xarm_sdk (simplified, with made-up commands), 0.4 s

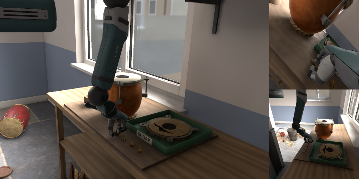R 419 81 795, 0 0 -100, 98 18 0, 2, tips 18 33 107, 18 56 109, 7 44 65. Camera -34 -671 1274, 55 78 -30, 82 -57 4
arm.set_servo_cartesian([419.3, 81.2, 795.3, -179.9, 0.0, 100.3])
arm.set_gripper_position(18)
arm.move_thumb(18.2, 32.8, 106.9)
arm.move_index(18.4, 56.1, 109.0)
arm.move_middle(6.6, 43.8, 65.1)

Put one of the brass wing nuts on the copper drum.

arm.set_servo_cartesian([420.2, 80.7, 870.2, -179.9, 0.0, 100.3])
arm.set_gripper_position(0)
arm.move_thumb(17.8, 35.7, 104.1)
arm.move_index(20.0, 48.4, 104.1)
arm.move_middle(6.6, 44.8, 62.5)
